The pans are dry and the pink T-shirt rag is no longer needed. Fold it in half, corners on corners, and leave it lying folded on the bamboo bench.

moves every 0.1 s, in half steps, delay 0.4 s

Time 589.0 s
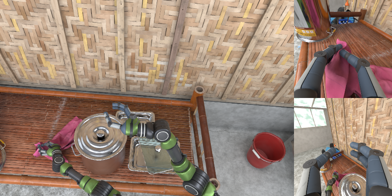C553 R484738407422496563563500578035t500473646i512526647m488526646e587804353 L361906444417536542546502589000t500499644i512490650m488482644e472871359

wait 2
R505500497 L505494497
R505506497e502502499 Le502512499
R503514498e503508498 Le502524499
R502522496e503516498 Le503536498
R502526496e503522498 Le503540498
R504532495e502530499 L502492496e503544498
R504538495e502534499 Le502546499
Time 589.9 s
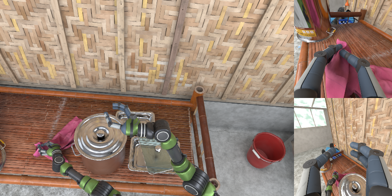C553 R485739407422496563563500578035t500473646i512526647m488526646e587805353 L362906444417536542546501589000t500499644i512490650m488482644e473873359

R504542495e502540499 Le500546500
R502546496e502542499 Le500546500
R502550496e502546499 Le498546501
R502552496e502548499 Le498544501
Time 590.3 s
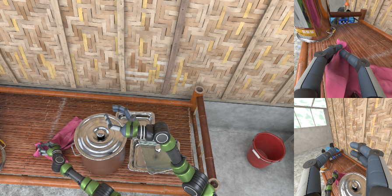C553 R484746407422496563563500578035t500473646i512526647m488526646e588811353 L362906444417536542546501589000t500499644i512490650m488482644e473881359

R505552497e502550499 Le497542502
R505552497e502550499 Le497540502
R505552497e502548499 Le497538502
R502550496e502546499 Le495534503
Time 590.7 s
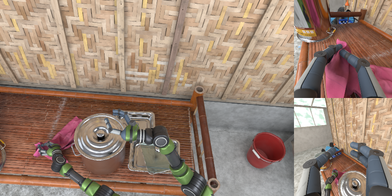C553 R484753407422496563563500578035t500473646i512526647m488526646e588819353 L362906444417536542546502589000t500499644i512490650m488482644e473890359

R502546496e502542499 Le495528503
R502542496e500540500 L503496498e495524503
R502538496e500536500 Le497522502
R502532496e500530500 Le497518502
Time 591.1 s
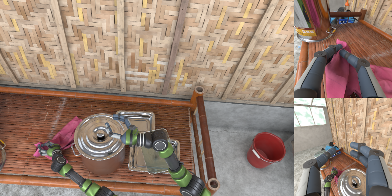C553 R484764407422496563563500578035t500473646i512526647m488526646e588828353 L362906444417536542546502589000t500499644i512490650m488482644e473898359

R502526496e502524499 Le497514502
R504520495e500520500
R505514497e498512501
hold
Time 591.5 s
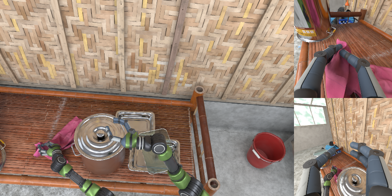C553 R484770407422496563563500578035t500473646i512526647m488526646e588835353 L362906444417536542546502589000t500499644i512490650m488482644e472902359

R503502498
hold
hold
L487504501501502502500
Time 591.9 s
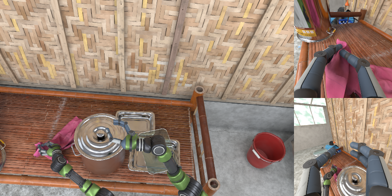C553 R485772407422496563563500578035t500473646i512526647m488526646e588839353 L362906444417536542546501589000t500499644i512490650m488482644e472904360

L474510503504502502500
L467512503505500504500
L472514500506498506500
L483512498508494509500
L491510496507492512500
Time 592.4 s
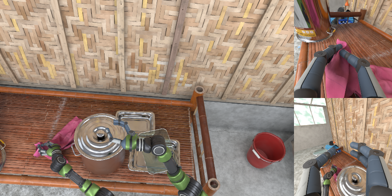C553 R484772407422496563563500578035t500473646i512526647m488526646e587839353 L359907445417535543546501589000t500499644i512490650m488482644e471900360

L496510498507492512500
L497510499504490511500
L496512498504488511500
L497514495503486510500
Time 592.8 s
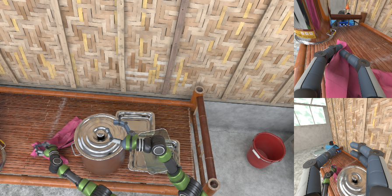C553 R485772407422496563563500578035t500473646i512526647m488526646e588839353 L355909445414529542544500590000t500499644i512490650m488482644e469892360

L497518490503486510500
L498524488502488508500
L497530483502490503500
L499534478499496498500
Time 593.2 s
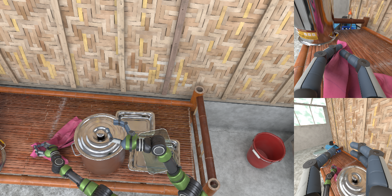C553 R485772407422496563563500578035t500473646i512526647m488526646e588839353 L353912445410523537538500592000t500499644i512490650m488481644e470893361

L499534473497500495500
L499532470496504493500
L502520478
L502508487498502497500
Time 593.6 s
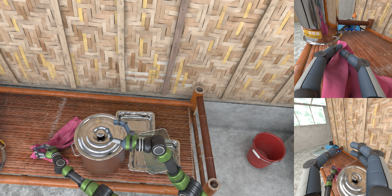C553 R485772407422496563563500578035t500473646i512526647m488526646e587839353 L352918442407520532533501595000t500499644i512490650m488481644e471895361

hold
hold
hold
L504496495
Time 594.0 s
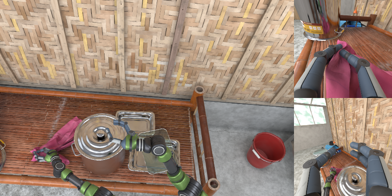C553 R484773407422496563563500578035t500473646i512526647m488526646e588839353 L351922439409524533534501594000t500499644i512490650m488481644e470899359

hold
hold
hold
hold
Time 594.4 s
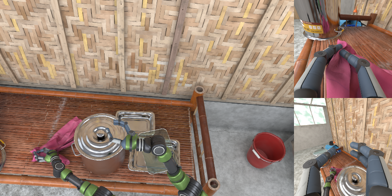C553 R484773407422496563563500578035t500473646i512526647m488526646e587839353 L351922439409524533534501594000t500499644i512490650m488481644e470897359

hold
hold
hold
L506504490500504496500
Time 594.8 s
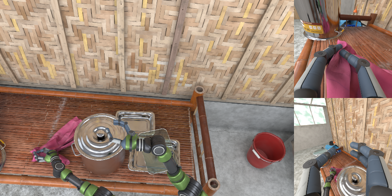C553 R485773407422496563563500578035t500473646i512526647m488526646e587839353 L351922439409524533534501594000t500499644i512490650m488481644e470898359

L506514483498506492500
L505520476497508490500
L504520475497508490500
L504518475499508489500
L506520474498508488500
L507520475496508489500
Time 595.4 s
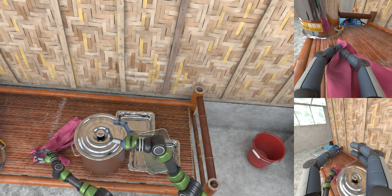C553 R484773407422496563563500578035t500473646i512526647m488526646e587839353 L352925437411528535537501593000t500499644i512490650m488482644e470900358

L507520475497508490500
L507520473495510491500
L507522473495510491500
L507522473495512491500
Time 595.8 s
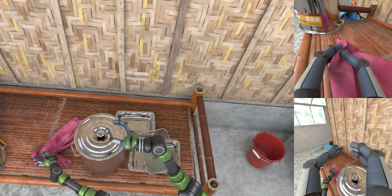C553 R485772407422496563563500578035t500473646i512526647m488526646e588839353 L352929434415534539541500591000t500499644i512490650m488482644e468902355

L508520474496510493500
L507510480498508497500
hold
hold
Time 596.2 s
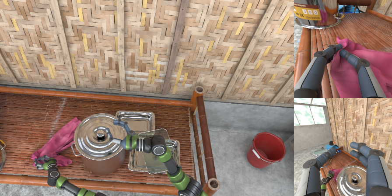C553 R484773407422496563563500578035t500473646i512526647m488526646e588839353 L353934430419540543547500588000t500499644i512490650m488482644e467902352

hold
hold
hold
hold
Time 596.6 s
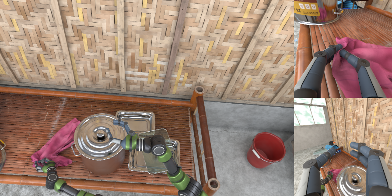C553 R484773407422496563563500578035t500473646i512526647m488526646e588839353 L353935428421542545550500587000t500499644i512490650m488482644e466903350

L505496497
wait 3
L503500494t500490494i500520491m500501500
L501502493t500500498i500511494m500498501
L500502491t500518501i500492497m500492502
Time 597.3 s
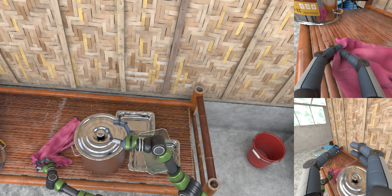C553 R485773407422496563563500578035t500473646i512526647m488526646e588839353 L353935427421542545550500587000t500499644i512490650m488482644e467904350

L499500489t500526502i500480497m500489502
L500498488t500531502i500478498
L500496488t500519500i500484499
Li500493500
L502494492t500502500i500498500m500498500
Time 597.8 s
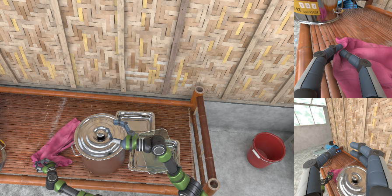C553 R485772407422496563563500578035t500473646i512526647m488526646e588839353 L353936427421542545550500587016t500513645i512485647m488475646e466902350

L503492494m500499500
L506490494
L509488495
L509486495
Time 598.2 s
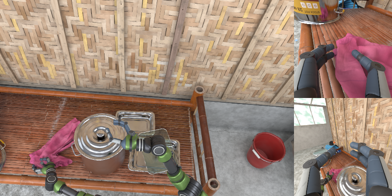C553 R484773407422496563563500578035t500473646i512526647m488526646e588839353 L352936425421542545550500587044t500532645i512470647m488471646e466902349

L508480493
L507476492500502500500
L507470489500504500500
L510462490
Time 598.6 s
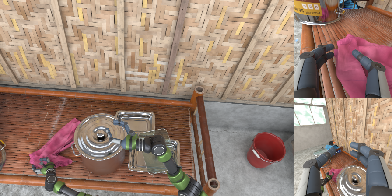C553 R485773407422496563563500578035t500473646i512526647m488526646e588839353 L353935425421542545550500587045t500532646i512469647m488470646e467906348

L513454490502504499500
L515448494500504500500
L517442493500506500500
L517440493
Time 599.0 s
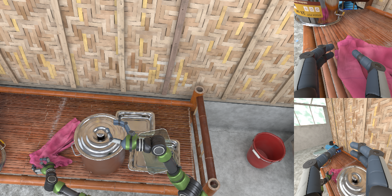C553 R485773407422496563563500578035t500473646i512526647m488526646e588839353 L354931423422542546551500586045t500532646i512469647m488470646e467909347

L512456493
hold
hold
hold
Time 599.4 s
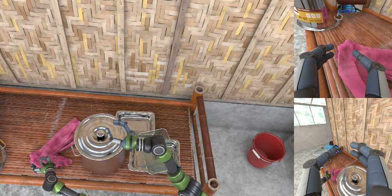C553 R485773407422496563563500578035t500473646i512526647m488526646e588839353 L356923423423542548553500585045t500532646i512469647m488470646e468911346

hold
hold
hold
L500498500
hold
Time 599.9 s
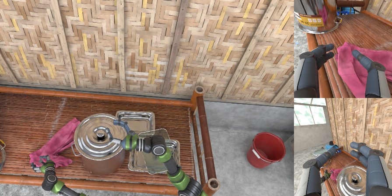C553 R485773407422496563563500578035t500473646i512526647m488526646e588839353 L357919422424542549554500584045t500532646i512469647m488470646e468912346

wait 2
L522480485499508498500
L541466472498514497500
L557458458498520497500
L564458454497524495500
L568462454495524496500
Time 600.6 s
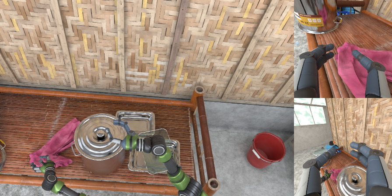C553 R485773407422496563563500578035t500473646i512526647m488526646e588839353 L356919422424542549554500584045t500532646i512469647m488470646e468912346

L572464452494526494500
L574470453494526494500
L574474453494526494500
L575480455494526494500
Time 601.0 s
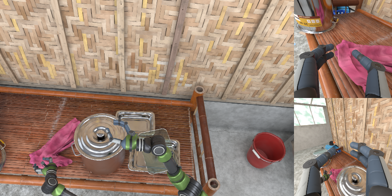C553 R484773407422496563563500578035t500473646i512526647m488526646e588839353 L366913416431545557563500577045t500532646i512469647m488470646e469919341

L578482455495526496500
L579486457495526496500
L579488457495526496500
L570492462497524495500
